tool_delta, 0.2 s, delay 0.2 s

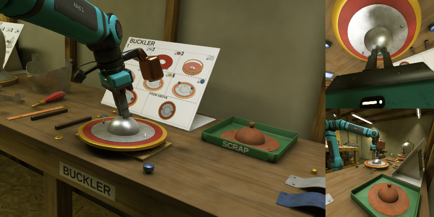R -90 253 810, 26 95 16, -51 0 86, 17. Camera 342, 2 28 96, 100 -7 0

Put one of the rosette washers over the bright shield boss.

R500500500500500500518
